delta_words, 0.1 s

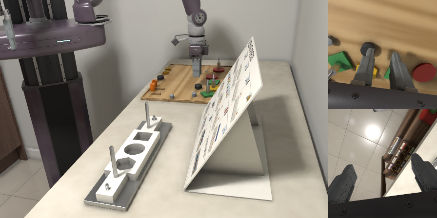R -448 154 754, 0 100 0, 94 0 35, 94. L 115 396 1184, 0 100 -1, 26 2 97, 28. Base. Camera 465, -2 42 91, 100 6 0

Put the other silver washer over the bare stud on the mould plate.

R right 0 L right 21 down 2 away 54 tipaway 1 B500500500
